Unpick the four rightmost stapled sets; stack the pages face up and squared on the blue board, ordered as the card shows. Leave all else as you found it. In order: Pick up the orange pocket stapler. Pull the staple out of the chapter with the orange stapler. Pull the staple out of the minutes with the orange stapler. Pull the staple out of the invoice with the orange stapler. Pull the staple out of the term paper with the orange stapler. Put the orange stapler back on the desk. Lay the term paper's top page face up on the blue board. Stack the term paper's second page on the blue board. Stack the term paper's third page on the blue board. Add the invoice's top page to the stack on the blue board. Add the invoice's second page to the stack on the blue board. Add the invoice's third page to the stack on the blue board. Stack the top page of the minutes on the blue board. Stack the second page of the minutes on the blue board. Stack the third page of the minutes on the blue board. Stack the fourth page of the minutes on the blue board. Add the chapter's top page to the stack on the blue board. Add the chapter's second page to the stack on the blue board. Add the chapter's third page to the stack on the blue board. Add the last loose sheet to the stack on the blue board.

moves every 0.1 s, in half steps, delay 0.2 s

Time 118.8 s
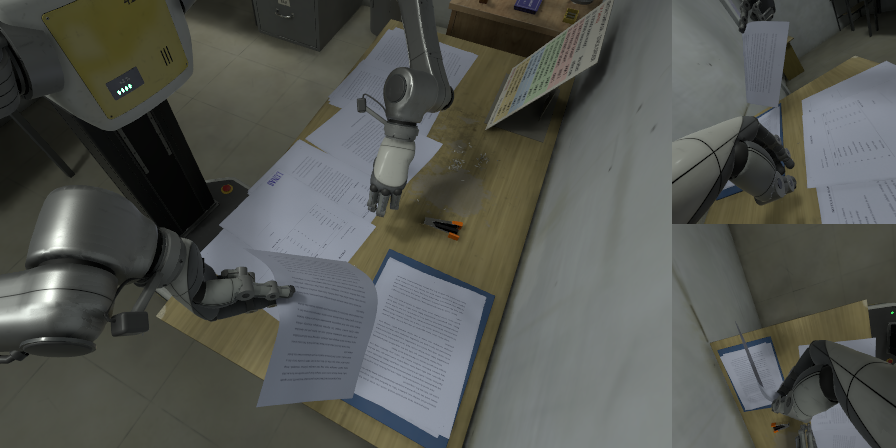C559 R481622292593533513467594494000t517540635i518556636m507548568r489546560e360584273 L520670362499600495521505598009t516462634i525437635m507437635r489456572e521590468

R587528521497536486500t502520493e603508518 L535500485500486498500
R587536523497536484500t502520493 L535500485500488498500
R587538523495534482500t502520493 L533498485500488498500
R587544523495534480500t502520493 L536500487498486500500
R589546523495534480500t502520493 L535500485498486498500
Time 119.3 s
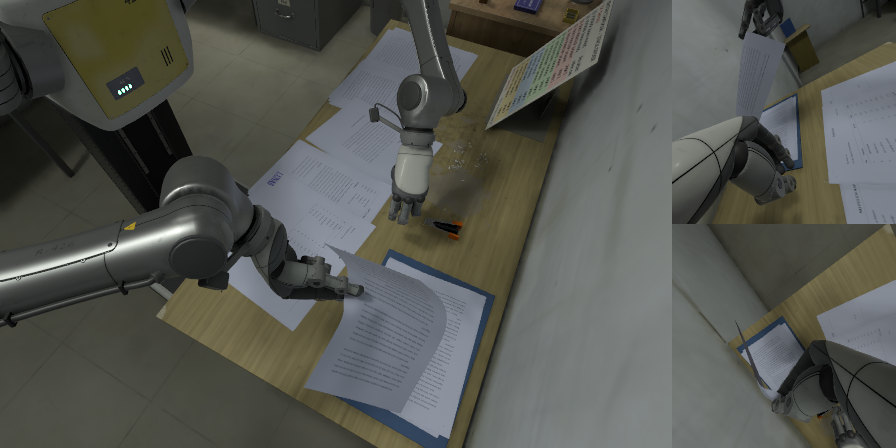C559 R504627295596522481478598502000t517540635i518555636m507548568r489546560e385586276 L530670357499600495509505599009t516462634i525437635m507437635r489456572e521590464

R589546523495534482500t502520493 L533500485500486498500
R583550521495532484500t502520493 L533498485500486498500
R543570516498522490500t502520493 L533500485500486500500
R500590512t502520493 L533500485500488500500
R476600509500502502500t502520493 L531498483500488498500
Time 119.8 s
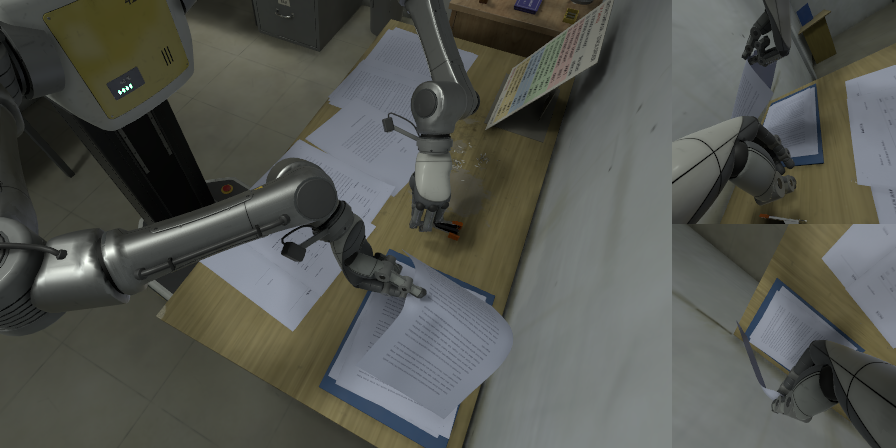C559 R528638299588505453495600502000t517540635i518555636m507548568r489546560e412596288 L540671353500600495497505600009t516462634i525437635m507437635r489456572e521590459

R472600511502500504500t502520493e498552506 L531498483500486498500
R470596513506500508500t502520493 L533500485500486498500
R469592515509500514500t502520493 L534500487500488498500
R469582515511500518500t502520493 L520498489500492498500
R470570513511500522500t502520493
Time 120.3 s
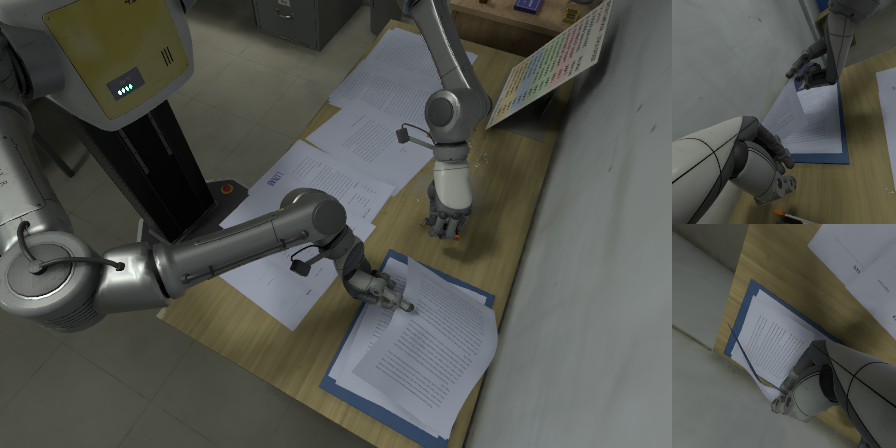C559 R525663302586507450494600504000t517540635i518555636m507548568r489546560e414610291 L549671349500600495485505599009t516462634i525437635m507437635r489456572e521592453

R470556513513500526500t502520493
R472540513515500527500t502520493 L496498494
R476526513515500525500t502520493 L486498459
R480514511513500522500t502520493 L475498427
R486506505508500512500t502520493 L478498439
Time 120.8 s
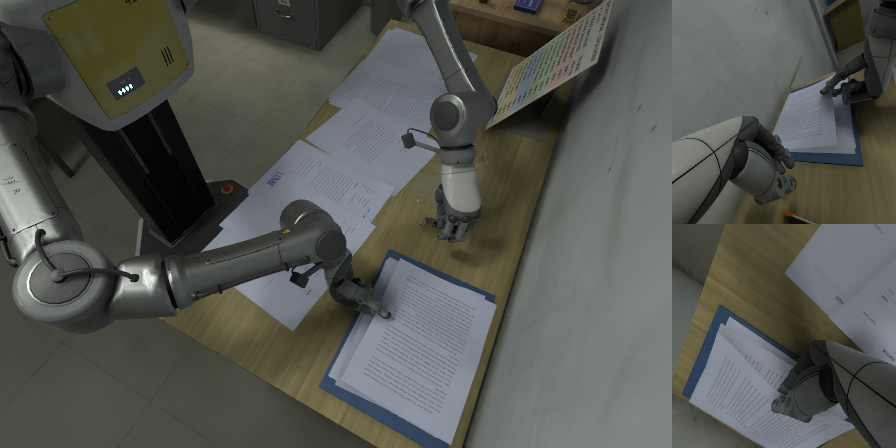C559 R518682306582529452474596514000t517540635i518555636m507548568r489546560e414616292 L552671347501600495481505598009t516462634i525437635m507437635r489456572e520592450

R492500500504500504500t502520493 L489498474
Rt502520493
Rt502520493 L498496504
Rt502520493
Rt502520493
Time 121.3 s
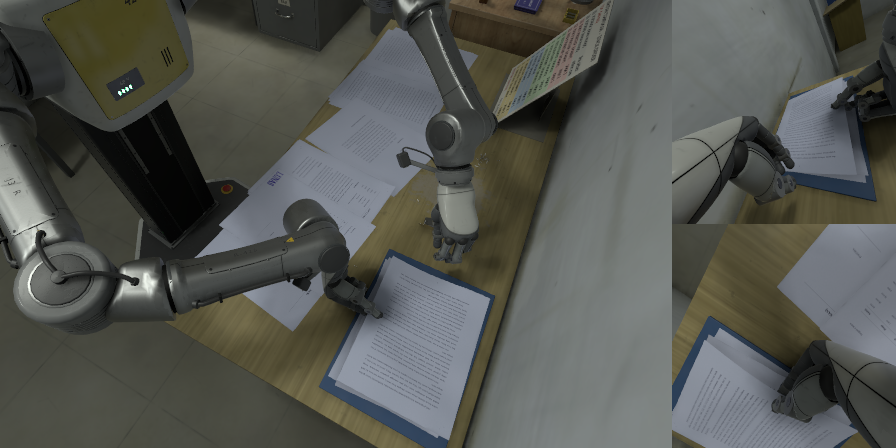C559 R515684308579540454465591520000t517540635i518555636m507548568r489546560e414616292 L549671336501600495482505598009t516462634i525437635m507437635r489456572e518593440

R498500498t502520493
R496500498t502520493
Rt502520493
Rt502520493
Rt502520493
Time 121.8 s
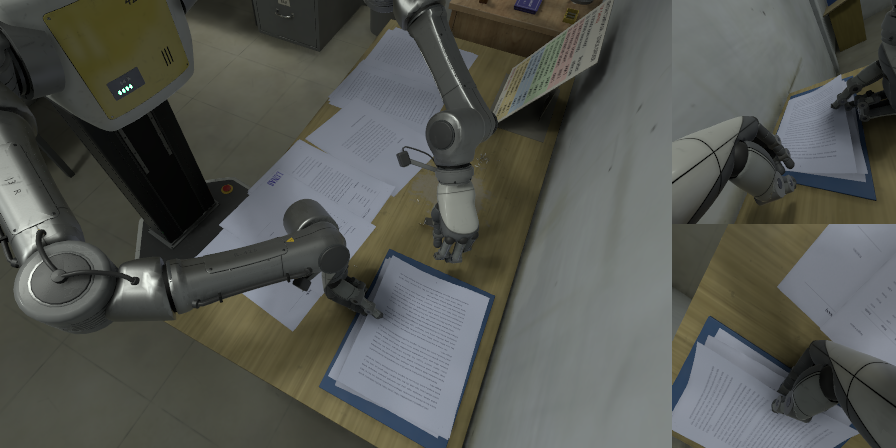C559 R515684307579540454465591520000t517540635i518555636m507548568r489546560e414617292 L549671336501600495482505598009t516462634i525437635m507437635r489456572e518593441

Rt502520493
Rt502520493
Rt502520493
Rt502520493
Rt502520493
Rt502520493
Rt502520493
Rt502520493
Rt502520493
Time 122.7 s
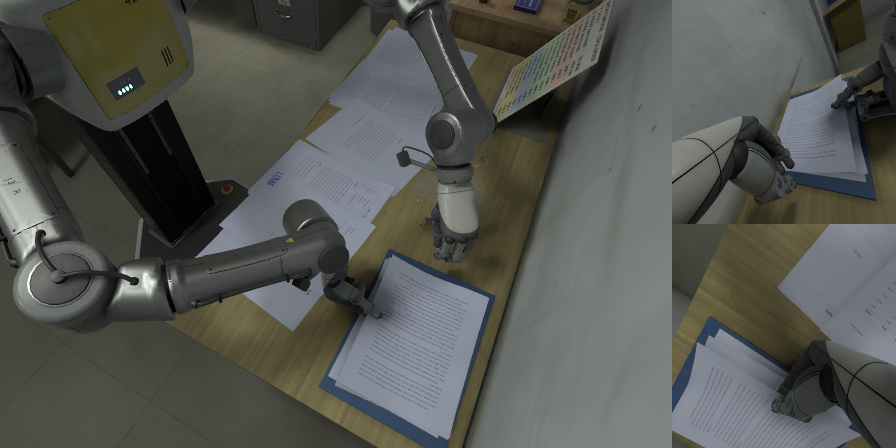C559 R515684307579540454465591520000t517540635i518555636m507548568r489546560e414617292 L549671337501600495482505598009t516462634i525437635m507437635r489456572e518593441

Rt502520493
Rt502520493
Rt502520493
Rt502520493
Rt502520493 L494498490
R496498502500502500500t502520493 L484498455
R494498502500504500500t502520493 L475502423
R492498502500504500500t502520493 L470512409
R492498500500504500500t502520493 L473528419
Rt502520493 L482558451
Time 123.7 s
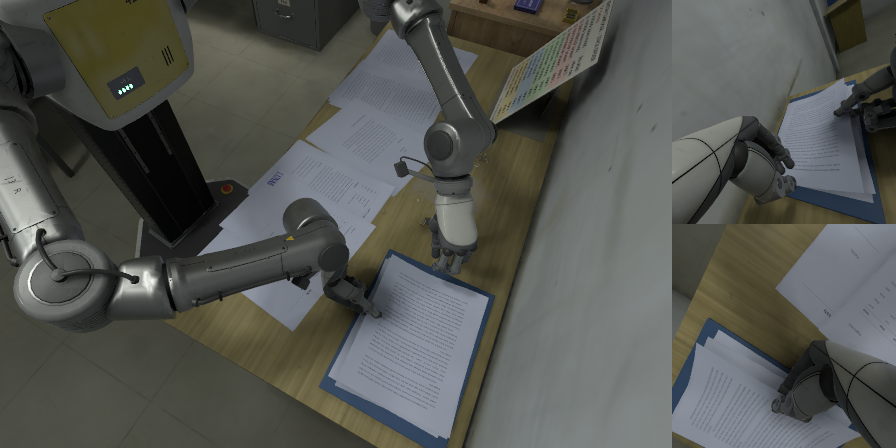C559 R514684308578540453465591521000t517540635i518555636m507548568r489546560e414617292 L547672328501600495482505598009t516462634i525437635m507437635r489456572e516595432

Rt502520493 L491574480
Rt502520493 L496560498
Rt502520493 L496534502
Rt502520493 L496514502
Rt502519494i503484494
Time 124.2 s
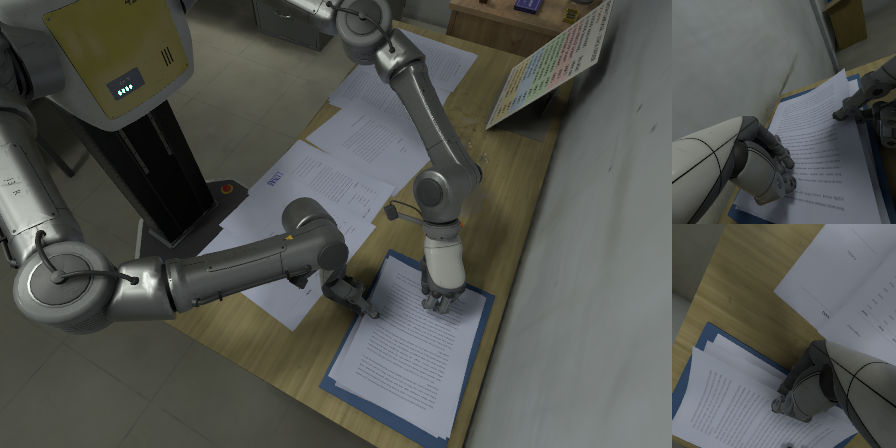C559 R514685307577541452466591522000t517540635i518555636m507548568r489546560e414616292 L543685316501600495482505598009t516462634i525437635m507437635r489456572e509608419

R498496502t501512496i501491497m500499504r500499503 L498502504
R500494502502500504500t501507498i500497499m500499506r500499507 Lt500500501
R502490498509500516500t500500499i498505500m500498509r500498510
R504486496517502527500t501504499i500503500m500499508r500498507
R502486498519502531500t500501499i499507499m500500506r500499504 L498502502
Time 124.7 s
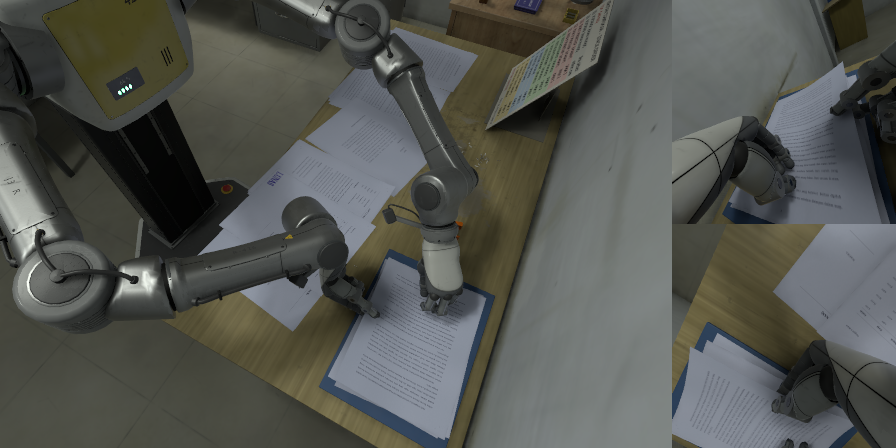C559 R514684308577542452465591522000t517540635i518555636m507547571r489545564e414616292 L543687316501600495481505598008t517461634i525437635m507437635r489456572e509610419

R496486502519500531500t501504499i499504499m500501503
R488490506519500531500t500499499i499506498 Lt500502500
R478490509519500527500i500502500
R469490517515500523500t499494500i499504501
R463490519511500520500t499492500i499506501
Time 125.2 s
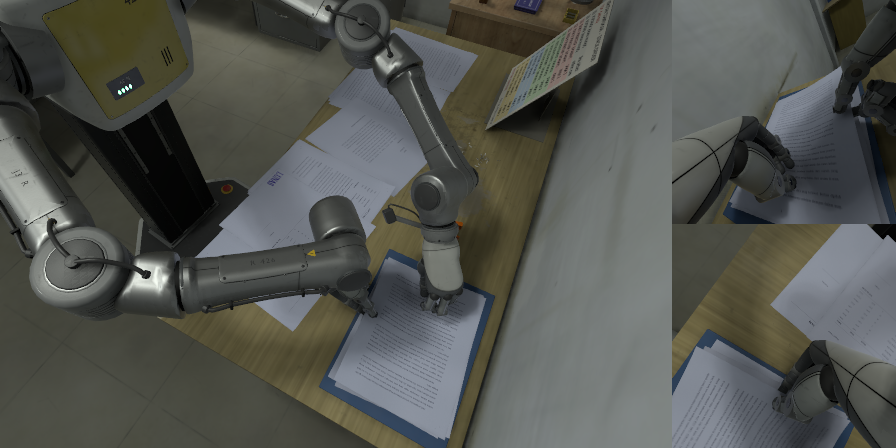C559 R512682308562568460443574536000t517542634i517560635m507547580r489544571e420614296 L543687316501600495481505598008t517461634i525437635m507437635r489456572e509610419

R465484519506500512500t498490500i499509500
R471482515
R482488509i499505500
hold
Ri500501500
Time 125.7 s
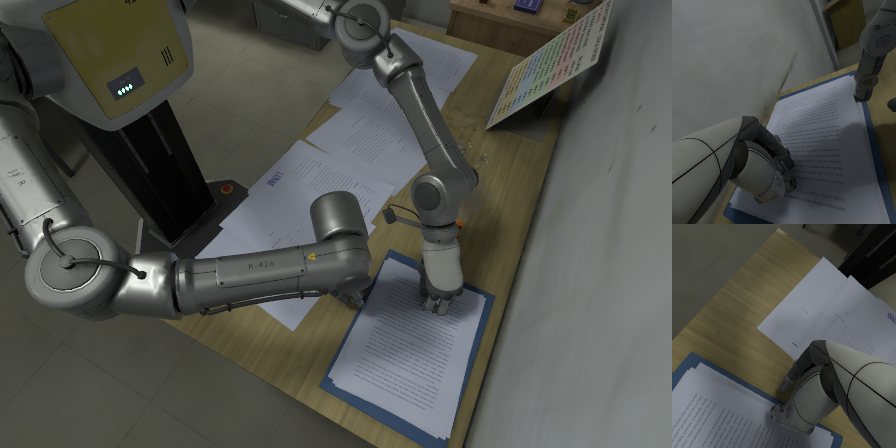C559 R504680312552579467433562542011t515531634i517570635m507547581r489544571e418613295 L543687316501600495481505598009t517462634i525437635m507437635r489456572e509610419

hold
Lt500502501
hold
hold
R500498502
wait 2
R486500499500486498500 L498480502
R474502495500470498500 L496462508t499504500i500499500m500499500
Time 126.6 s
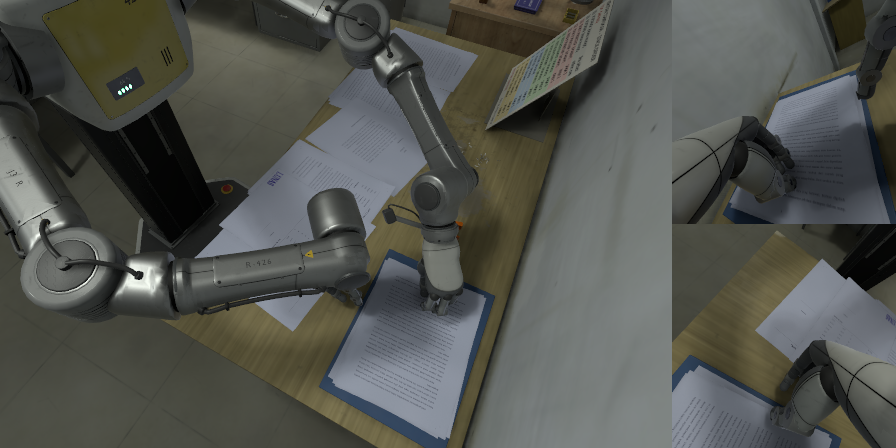C559 R503679313552579467433561542013t515529634i517571635m507547581r489544571e418612295 L543687316501600495481505598008t517462634i525437635m507437635r489456572e509610419

R468502491500464498500 L482460541t499506500i500495500m500495500
R468500493500464500500 L463472580t499507499i500492500m500492500
R470502493500464500500 L456480602t499508499i500490500m500490500
R472502493500464500500 L454484604t499509499i500489500m500489500
R472504491500464500500 L450486598502498502500t498510500i500489500m500489500e512420558
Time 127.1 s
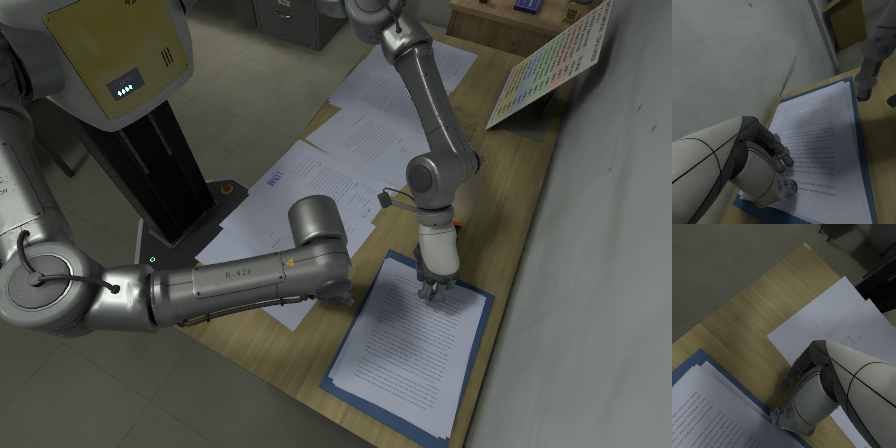C559 R498680312559578480426562525013t515529634i517571635m507547581r489544571e411612290 L540681324502600495481506598020t515468635i525432635m507432635r489456572e514598428

R472504491500464500500 L446490594502492504500t499508500i500492500m500492500e497400530
R472504491500464498500 L435494587502484504500
R472502491500464498500 L433498581504474504500e465390465
R474502493500466500500 L438502560504470504500e467424463
R478500495502470500500 L452508544506470502500e481466479
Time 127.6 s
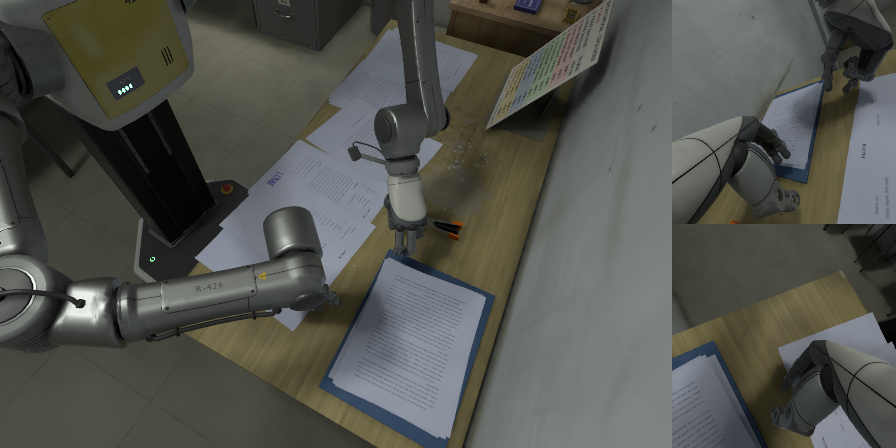C559 R491681310563578500422563500013t515529634i517571635m507547581r489544571e403612284 L527678349501600494475506597047t514480634i525418635m507417635r489456572e516571440

R478502495502470500500 L455514538506468502500e491490484
R478502493500466498500 L453514534506466500500e493496482
R474502491500464498500 L447514530504464500500e493504476
R472502493500464498500 L443514528504464500500e497516478
R474502493500464498500 L453524524504468500500e507534486
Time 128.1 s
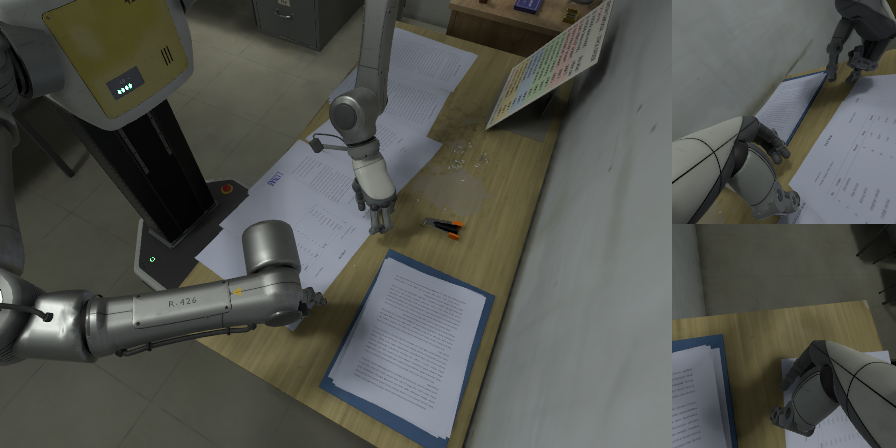C559 R485682309561577520426564477013t515529634i517571635m507547581r489544571e395611281 L513680361500600498449502586048t513481634i525417635m507417635r489456572e511560435

R476504493500464500500 L469542517502478500500e520564497
R478510493500468500500 L484544509502490500500e520566503
R480522495500474500500 L492524504
R478522499500482500500
R472512501
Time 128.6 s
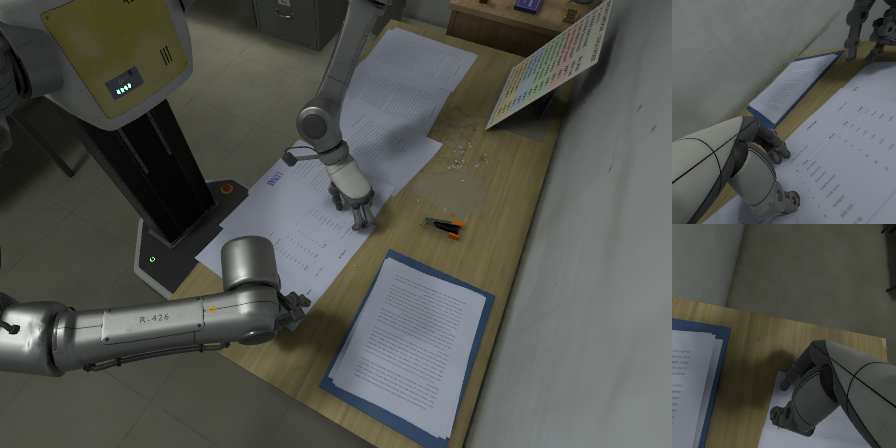C559 R478684308552577538438564455013t515529634i517571635m507547581r489544571e388611278 L504688366500600500430500572048t513481634i525417635m507417635r489456572e513569434

R464502503 L498504502500500502500m500500501
R452500504i499504501 Lt500501501i501500500
R446500504500500500500
R444500504i499505501
R444500504
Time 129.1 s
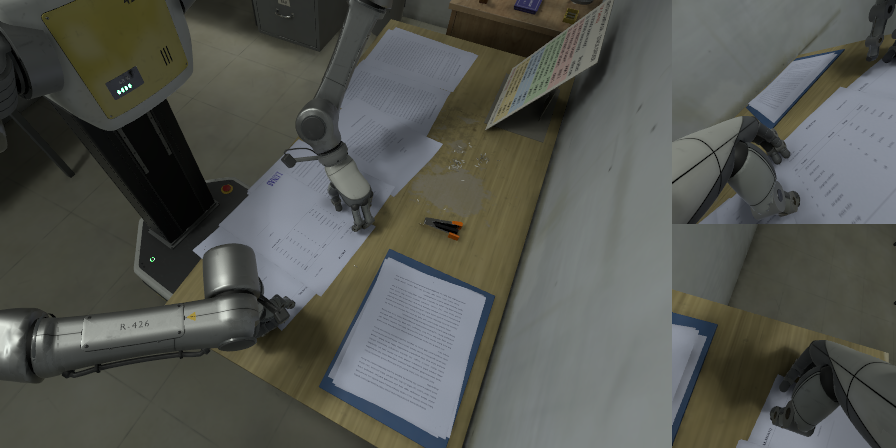C559 R470687308549576542442564450012t515529634i517569635m507547580r489544571e381611276 L503688366500600500430500572048t513481634i525417635m507417635r489456572e514570434

R444500506i499506501 Lt500501500
R444502506
R446500504i498507501
R446500504i498507502e462486495 Li501499501
R444500504i498508502e458484496 Lm500499501
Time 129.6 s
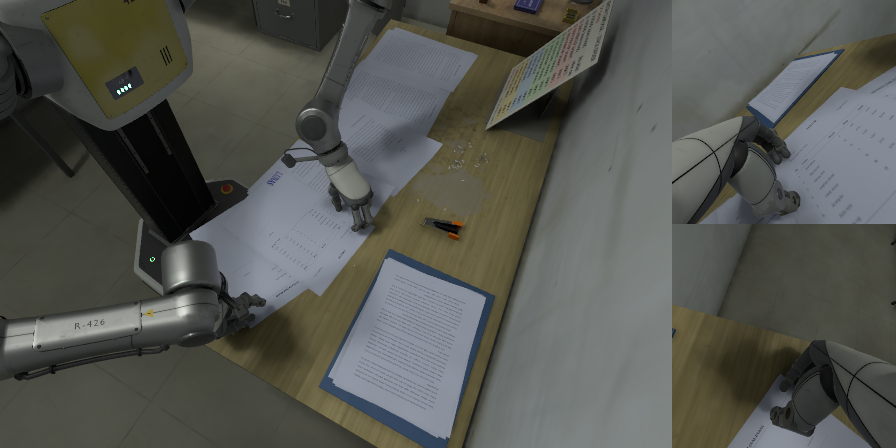C559 R455686309549576542442565450012t515529634i517569635m507547580r489544571e368609273 L503688366500600500430500572047t513481634i526417635m507417635r489456572e513570434

R444502506e460486498
R444502506i499508501 Lt500502499
R456502504i499509501
R478502501 Lt500502500
Ri498510501 Lm499499500
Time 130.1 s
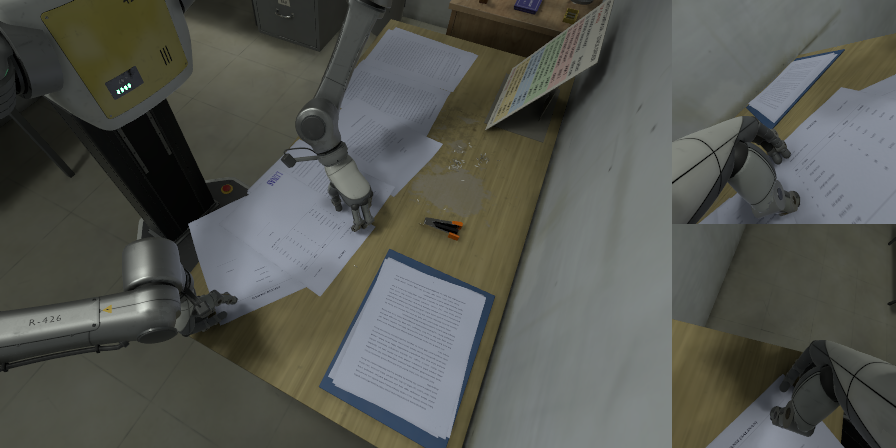C559 R441686310549576542442565450012t515529634i516570635m507547580r489544571e356604272 L503688366500600500430500572048t513481634i526417636m507417636r489456572e514570434

Li500499500
Ri498510502
R500502502i498510502
Ri498511502 Lt500499500
Li501499499
L488506494500498500500e500512490
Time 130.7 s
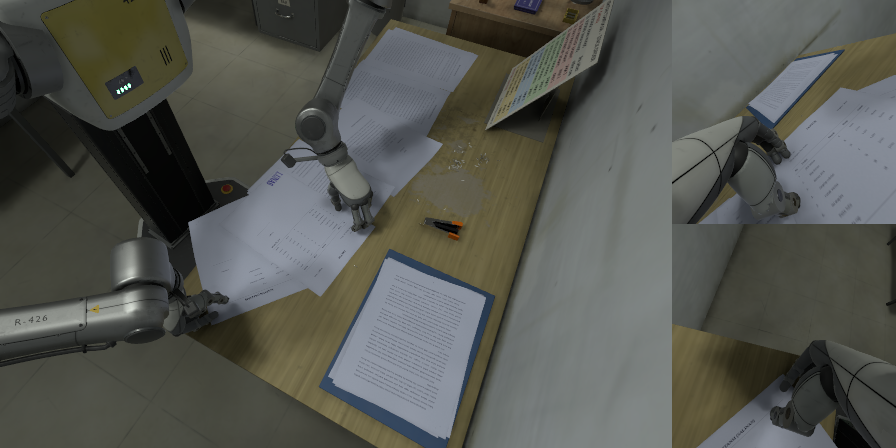C559 R438686310549576542442564450013t515529634i516570635m507547580r489544571e354604272 L503688366500600500430500572049t513482634i525417636m506417635r489456572e514570434

Ri499512501 L469506483500496500500e499524482
L455504474502494502500e497532474
Ri498512501 L451504470500494502500e499538476
L451504470500494502500i501500501m501500501e499538476
L453504472500494500500e497542474
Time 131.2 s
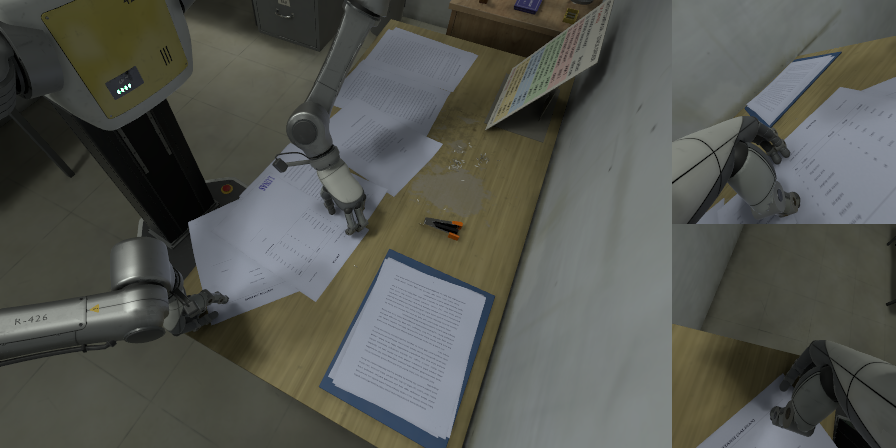C559 R438686310549576542442564450013t515529634i517571635m507547580r489544571e354604272 L498688363501600500428500570049t513482634i526417635m506417635r489456572e513574432

Ri498513501 L451504472500494500500i500500501e493538468
Ri498513502 L451506472500494502500e486528460
L451506470500494502500e478516449
L451506470500492502500
R500494500 L463506477
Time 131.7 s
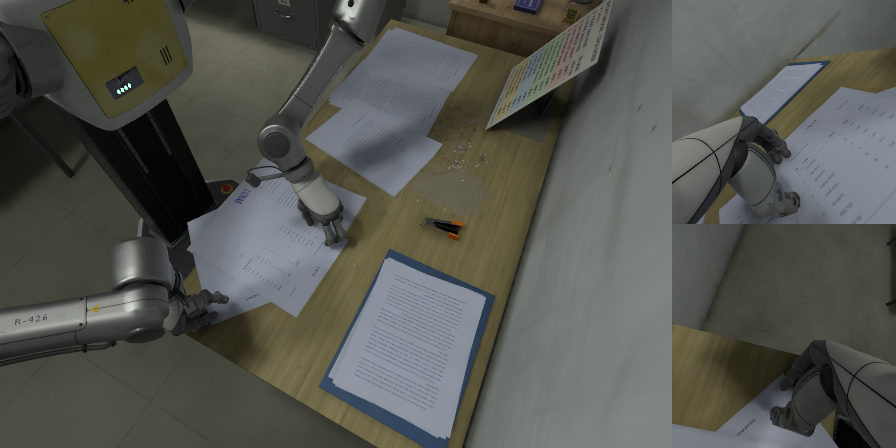C559 R438686310549576542442564450013t515529634i516572635m507547580r489544571e354603272 L487688356501600500424500565049t513482634i526417636m507417636r489456572e512581424

R500474502 L482506491
R509464526 Lt500499501
R522462561i500501500
R529468587i501491499 Li499500500m500500499
R530470593i501490498 L498506502t500499500
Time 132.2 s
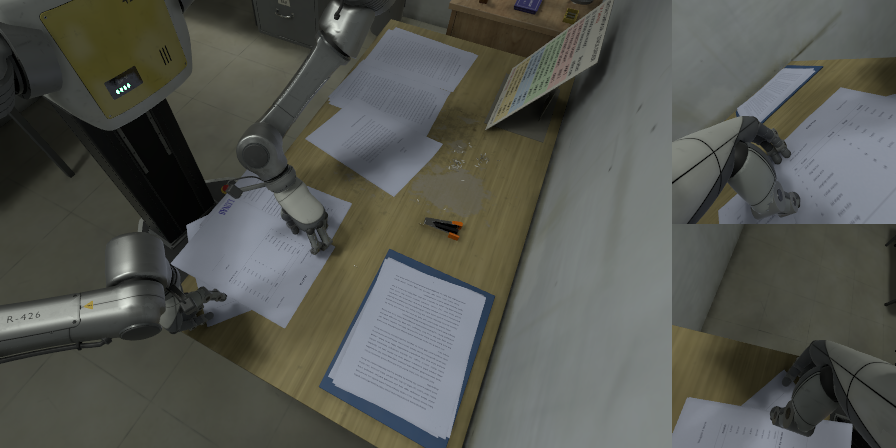C559 R438682311549576542442564450019t515529634i515583637m507547580r489544571e354602272 L480688351501600500422500562049t513482634i526417636m507417636r489456572e508583417

R521478571 Lm500501500
R511488534i500496499
R502496508i500498500
Lt500500499
hold
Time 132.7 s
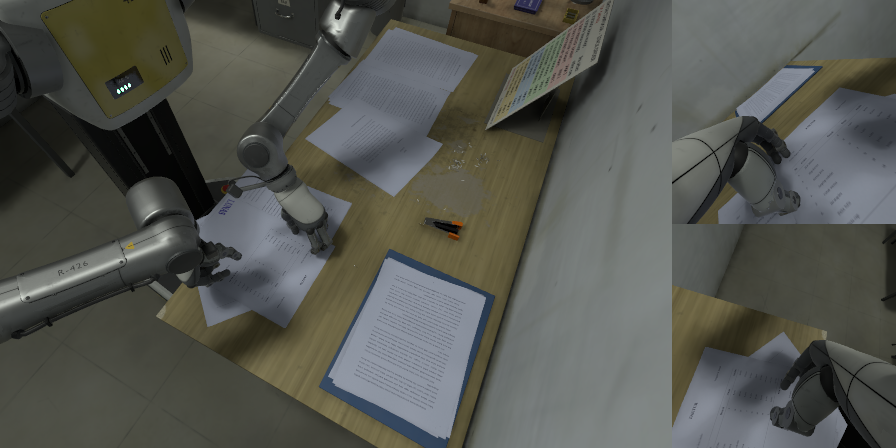C559 R444676329549577542442564450014t515529634i516573635m507547580r489544571e368604273 L480688351500600500422500562048t513481635i525416636m507417635r489456572e508583417

R502502504 L498490502
R506506506 L498466502i500501500
R510508508 L490460510500510500500t501496500i500504500m500503500
R510508508 L477476525498524500500t501493500i500507500m500507500e507480522
R508510508 L467494537498534500500t501491501i500510500m500509500e511494526
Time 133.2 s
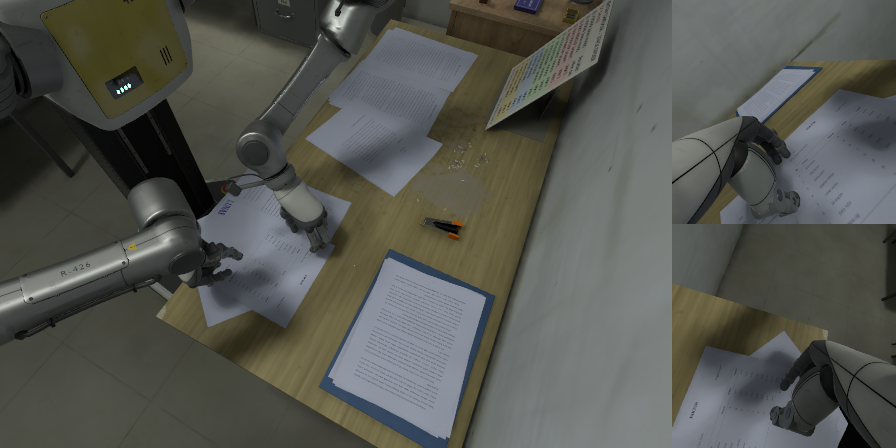C559 R445677329549576542442564450014t515529634i516572635m507547580r489544571e369605273 L479686351500600500422500563048t513481634i525417636m507417635r489456572e508581418

R508510508 L466500541498538500500t502490501i500510500m500510500e515502531
R510510508 L464500539498538500500t502490500i500511500m500510500e517508533
R510510508 L464502539498538500500t502490500i500506500e515508531
R510510506 L466502539498538500500t501496500i500506500m500505500e515508533
R508510506 L466502539498538500500i500502500m500501500e515506533
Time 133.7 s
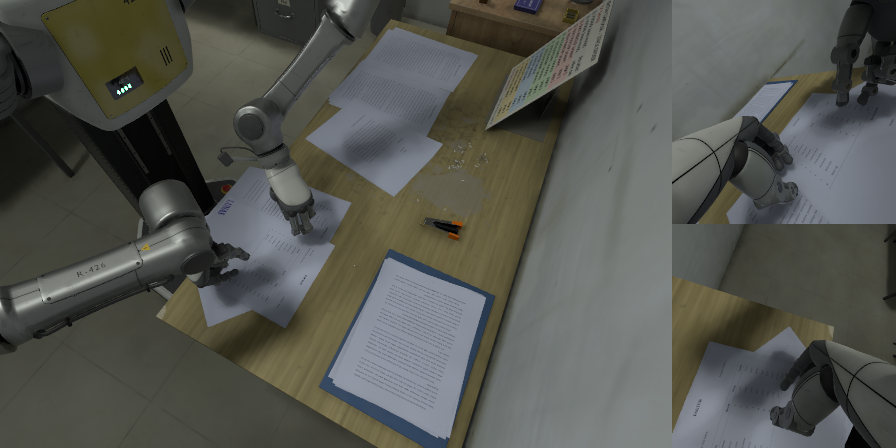C559 R447679330549576542442564450014t515529634i516572635m507547580r489544571e372607274 L472683359501600499443501582021t515468635i525431636m507430635r489456572e511578425

R506510506 L466502539498538502500t501486495i499510497m500508497r500500498e513504534
R504510506 L468500539498536500500t500498500i500501500m500502500r500501500
R504510506 L466500539498536500500t500494498i500503499m500503499r500500499
R502510504 L466502539498538500500t500489496i499505498m500505498r500500497
R500510502 L466502539498538502500t499504501i500498500m500499501r500500501e509504530
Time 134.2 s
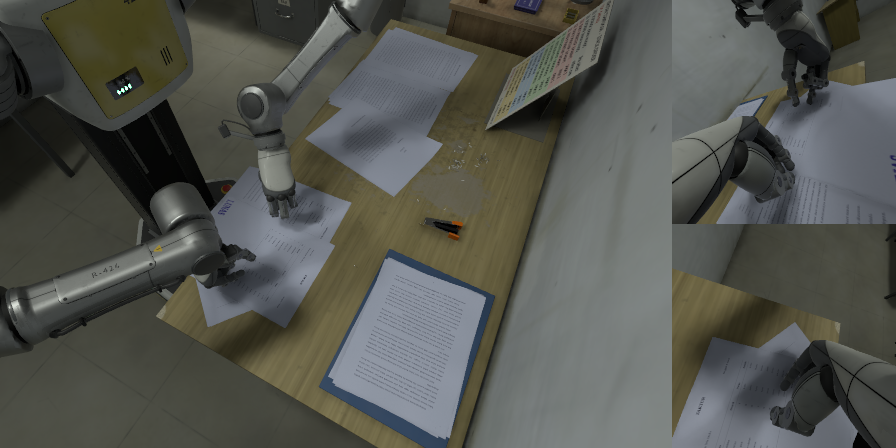C559 R450682331549576542442564450014t515529634i516572635m507547580r489544571e375610274 L463683369501600497474503596000t518456632i525440634m507439634r489457571e515580432

R500508502 L466502539498538502500r500500502
R500506502 L469512533498532500500
R498506502 L477530527500524500500
R496504492 L487532517500514502500
R493500476 L494516506500506502500
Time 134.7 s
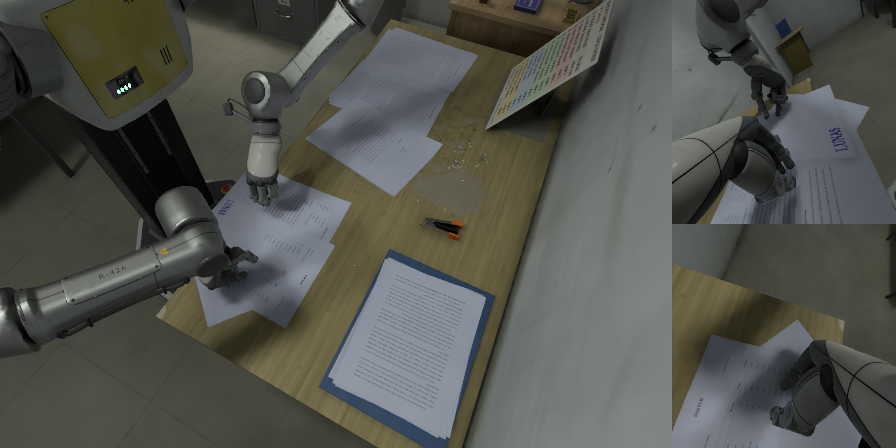C559 R450685331549576542442564450014t515529634i516572635m507547580r489544571e376611275 L454684378500600494506506600007t517461634i525437635m507438635r489457571e517582439

R490498460
R486500447i500502500
R486500439
R486502439 Lt500502501
R486502439i499502501
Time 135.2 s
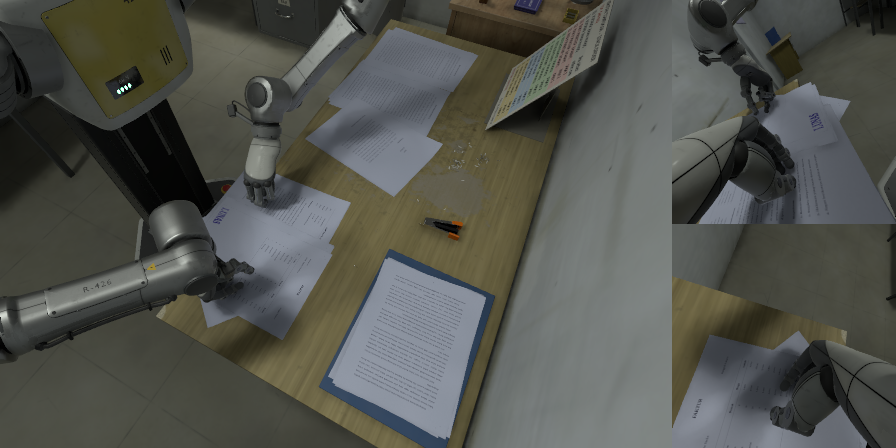C559 R448686324549577542442564450013t515529634i517571635m507547580r489544571e369610274 L452688380499600495513505599008t517461634i525437635m507437636r489457571e518586440

R484502439
R484500437i499503501
R484502437i499504501
R486500439i499505501e476484499 L500502502
R486500439 Lt500503501
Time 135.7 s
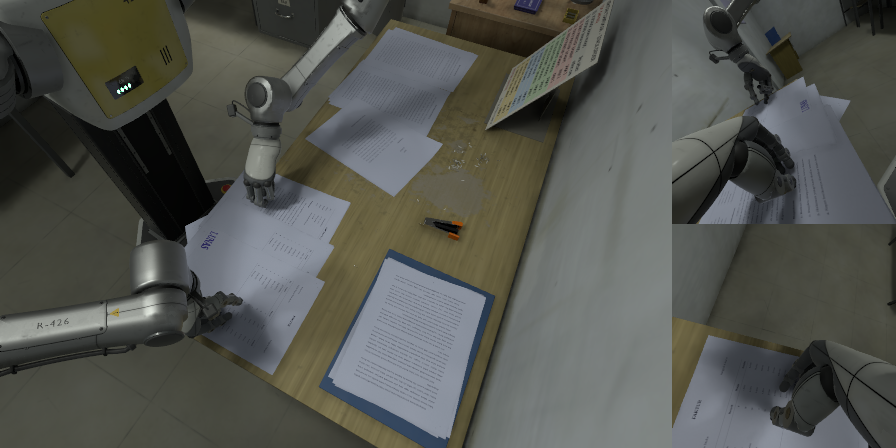C559 R445686307549576542442564450012t515529634i516570635m507547580r489544571e359606273 L452688380499600495513505599008t517461634i525437635m507437636r489457571e518586440

R488500454i499506501
Ri499506501
R498490496504498494500i499507501
R496476498510496488500
R483474485517492483500
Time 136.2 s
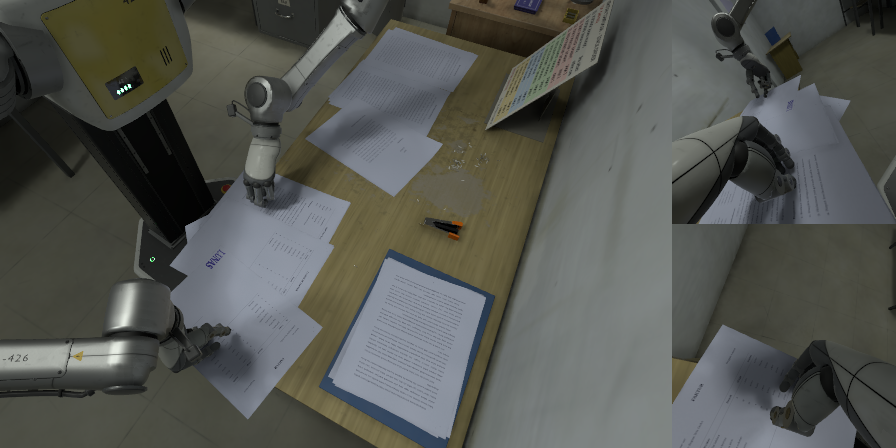C559 R441686294549576542442565450012t515530634i516570635m507547580r489544571e352603272 L452688380499600495513505599008t517461635i525437635m507437635r489457571e518586440

R473482467523488479500i500498499 Lt499504500
R464494453527486477500i501496499
R462498447529484477500
R464498447529484477500
R464498449529486477500
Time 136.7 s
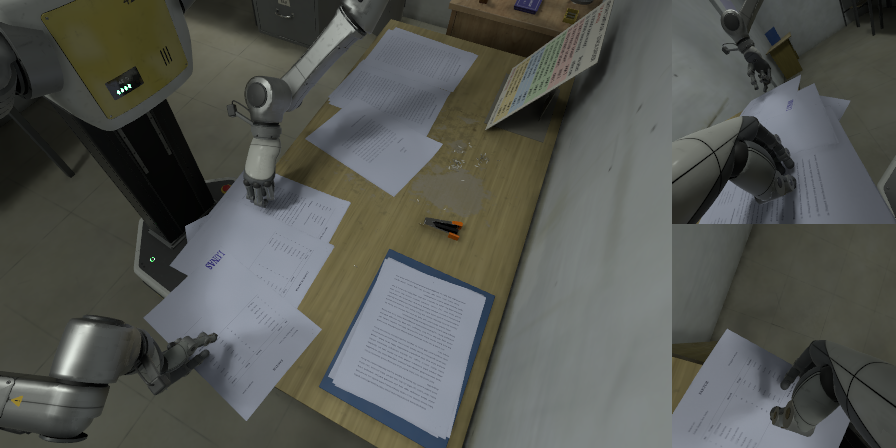C559 R437682288555561558456579458014t515529634i516574635m507547580r489544571e339601274 L452688380499600495513505599008t517462634i525437635m507437635r489457571e518586440

R466504455529486475500 Lt500498500m500502499r500500499
R473512463529484475500 Lt500494498i500502499m500504498r500500497
R481526475529484477500 Lt501492498i500503499m500505498
R491542486529484477500 Lt500494498m500503499r500500497
R496550494529486477500 Lt500497499r500500497
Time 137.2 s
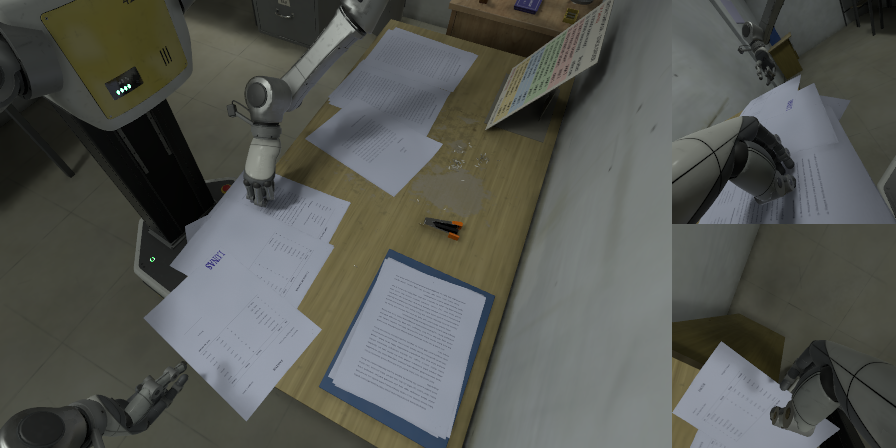C559 R428682276554531578479595476014t515529634i517572635m507547580r489544571e331609277 L452688380499600495513505599005t517460633i525438635m507439634r489456570e518586440

R498552496529486477500 Lt499499500r500500497
R500538500521488483500 Lt499501500m500499500r500500497
R500518504510494492500 Lt499502501i500500501m500499501r500499497
Li500499501
Lt499503501m500499501r500499500
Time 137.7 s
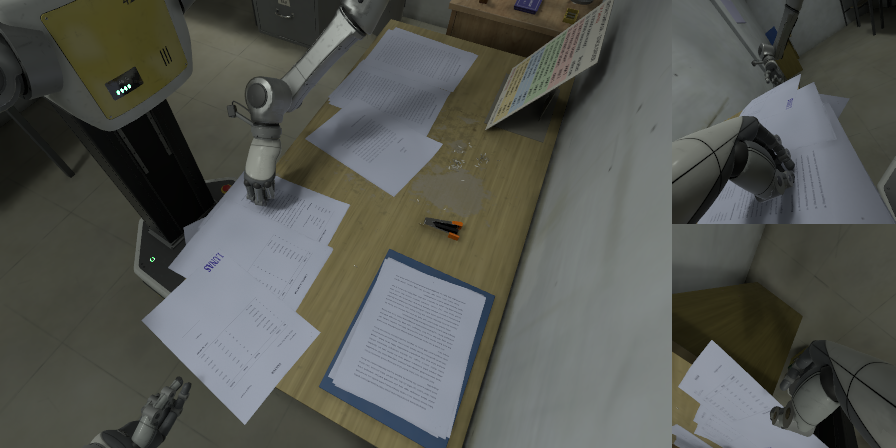C559 R426692273546501589499600500014t515529634i517572635m507547580r489544571e340630280 L452689380499600495513505599000t518456632i525440634m507442633r489456565e518586440

R500496502 Lr500500502
Lr500500503
Lt499503501r500501503
R502498502 L502502502r500501503
hold
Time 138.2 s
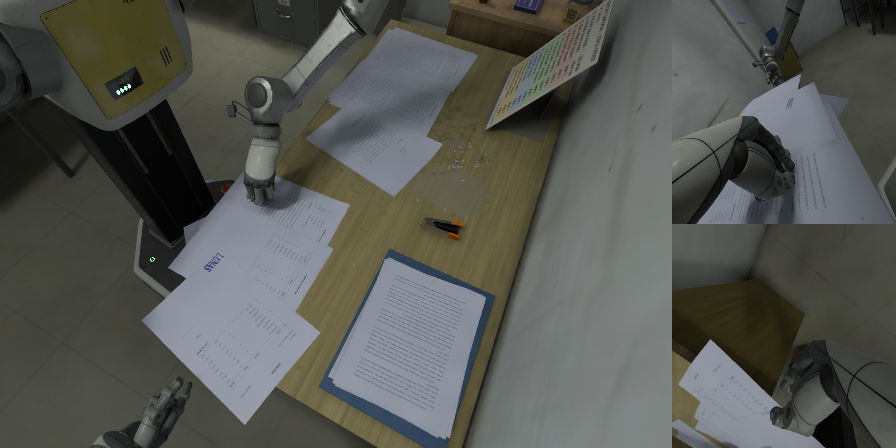C559 R426692274546499589500600500014t515529634i517572635m507547580r489544571e340631280 L452688380499600495513505599001t517457633i525440635m507441634r489456565e518586440

Li500498501m500499501r500500502
hold
hold
hold
Lr500500501
R498498506500504500500
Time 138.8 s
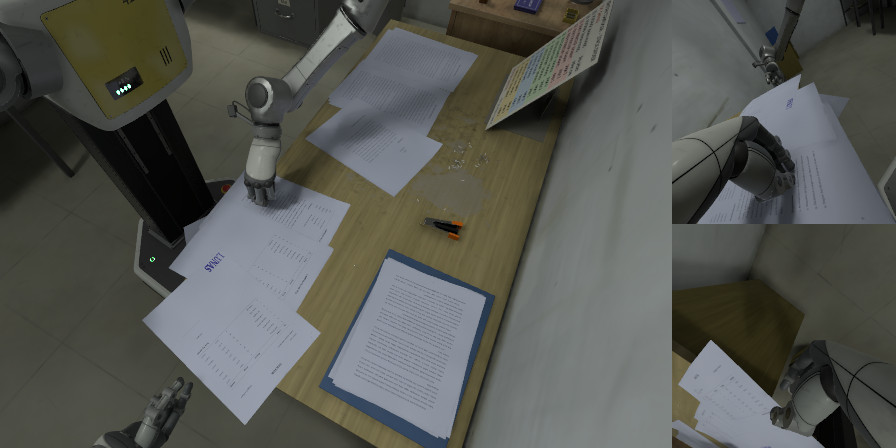C559 R427692274546500589500600500014t515529634i517572635m507547580r489544571e341631280 L453688380499600495513505599001t517457633i525440635m507441635r489456569e518586441

R495498514500514500500
R491498522500522500500
R487498527500528500500
R493496530500526500500t500501500i499498500
R509496536500516500500i500499500
R521498535t500506499i500494499m500500498r500500499
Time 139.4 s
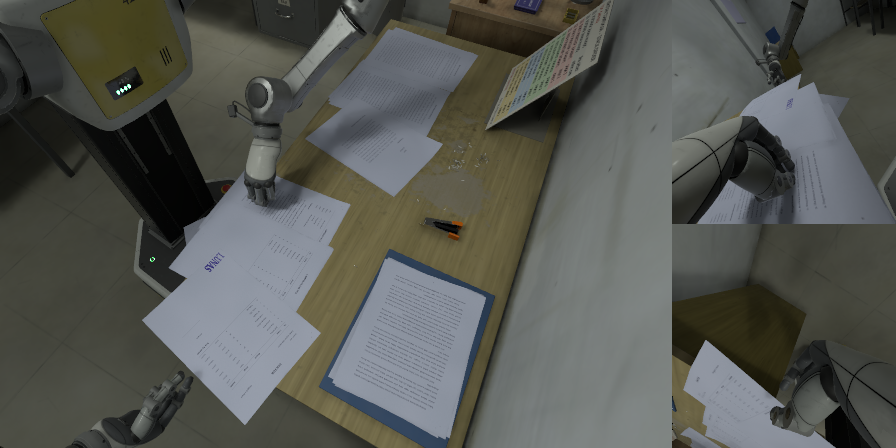C559 R426693277558499582500600500014t515529634i517572635m507547580r489544571e331629281 L453688380499600495513506599001t517457633i525440635m507441635r489456570e518586441

R521498529t500501500i500498500m500501500r500500501
R515498519t500503500i500496500m500500501e510498496
Rt500502501i500497501m500500501
Ri500496500
R498498502t500504500i500495500r500500499
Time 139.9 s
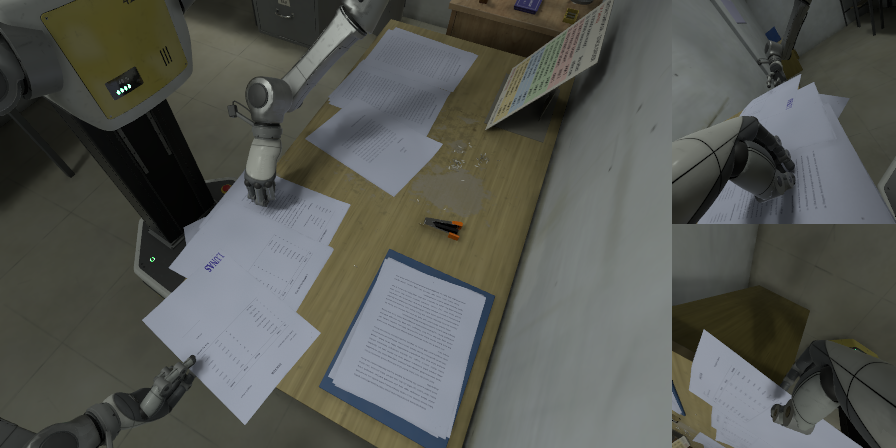C559 R430692284563499578500600501009t516532634i517569635m507547580r489544572e327628282 L453688380499600495513505599001t517458633i525440635m507441635r489456570e518586441

Rt501505500i501494500
Rt501505500i501495500
Rt501504500i501494500
Rt501504500i501494500
R500490502496500502500t501504500i501494499
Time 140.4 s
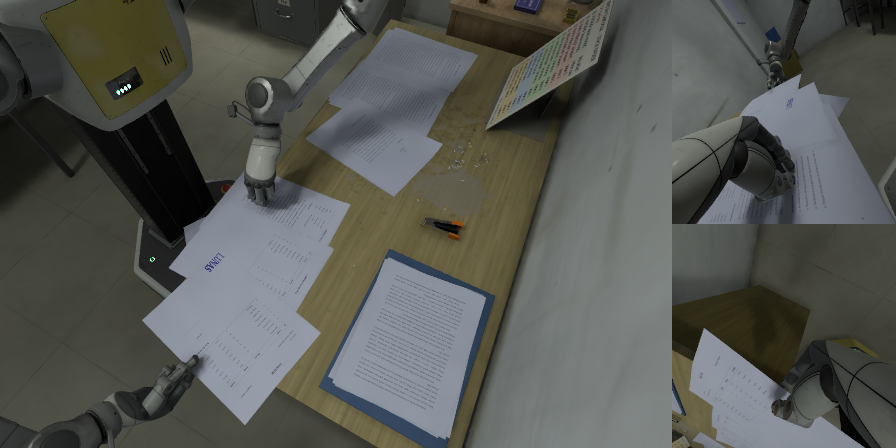C559 R430692284563499578500600500000t517539634i518561636m507547580r489544571e327628282 L453688380499600495513505599001t517458633i525440635m507441635r489456570e518586441

R500462504488500508500t501504500i501494498
R502436506484500513500t501506500
R504422508486502513500t501509498i501493498
R504420510488502510500t502516495i502487495m500500497r500500497 L500496502
R506418510490502508500t503522493i503482493 L500480502
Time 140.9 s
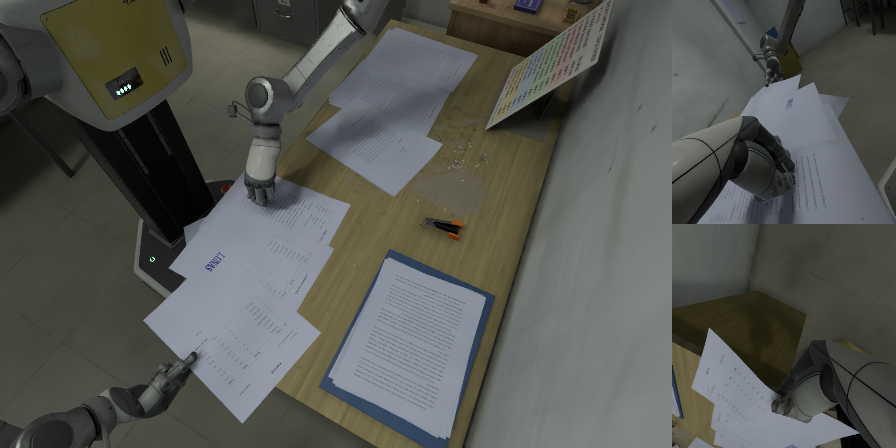C559 R430686285563508577495600494000t517539636i519555635m507547580r489544571e326620280 L453688380499600495513505599001t517458633i525440635m507441635r489456570e518586441

R506416510492502506500t503521493m500500496r500500497 L506464500e496456502
R506412512492502506500t503521493m500500497r500500497 L524458495t500501501i501500500m500498500r500500501
R507408514490502506500t503521493m500500497r500500497 L542462488t500502501i501499500m500497500
R509402514490502508500t503521493m500500497r500500497 L553466486
R513400514490504508500t503521493m500500497r500501497 L553466486t500501500i500499500
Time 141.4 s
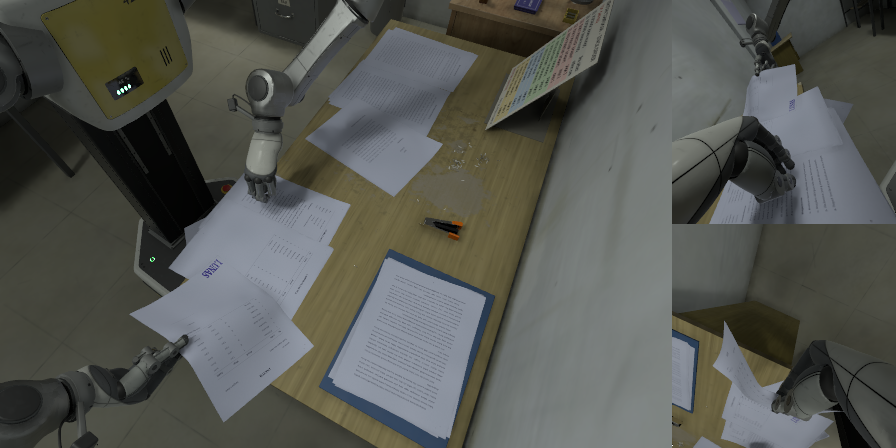C559 R432666286564519574487598485000t517540636i518555635m507547576r489544567e323602279 L455683379499600495513506599005t517460634i525438636m507440635r489456570e518579442

R519400513490508508500t503521493m500500497r500501497 L553468486
R529400515492514508500t503521493m500500497r500501497 L553468484
R547408514494522508500t503521493m500500497r500501498 L555470484e493464522
R563422516494530506500t503521493m500501497 L557474484500498500500
R571442513496536504500t503521493r500502499 L557480484500496500500
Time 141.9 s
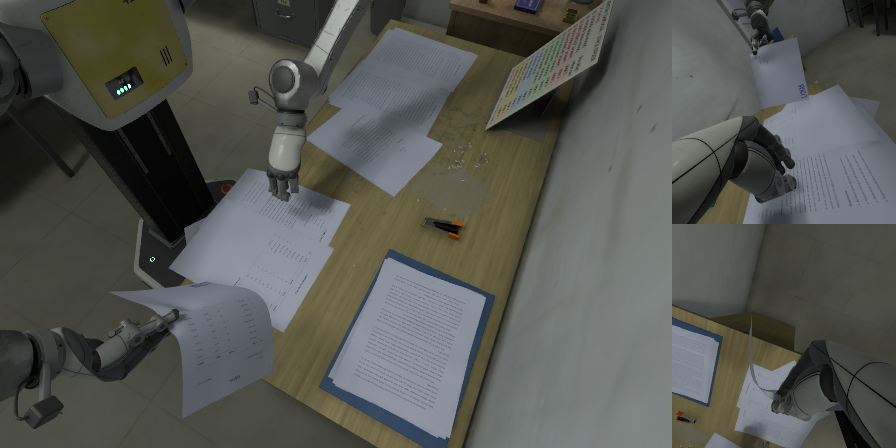C559 R436641289567531567478595478000t517540636i518555635m507547571r489545562e323588279 L469674375499600495513505599008t516462635i526437636m507437635r489456571e517568452

R572456511498538502500t503521493 L557484484
R574464511500540502500t502521493e565494483 L559488482500496498500
R574468511500540502500t502521493 L561492482500494498500
R575472513500540500500t502521493 L559496482498492500500
R579478513498538498500t502521493 L559500484498492500500
